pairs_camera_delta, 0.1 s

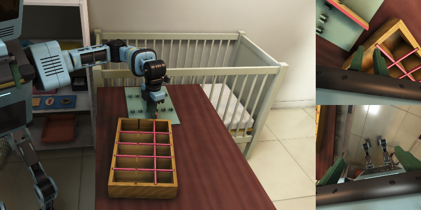R -419 -36 631, -7 81 58, -75 34 -57, 110. L -30 29 1098, -8 82 57, 55 51 -66, 22. Base. Camera 772, 7 -81 -58

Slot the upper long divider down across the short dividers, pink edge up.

L: position x=-1 y=-18 z=+25 rotation rx=+1.4 ry=-7.7 rz=-5.5 | base forward=+0 left=+0 turn_left=+0.0
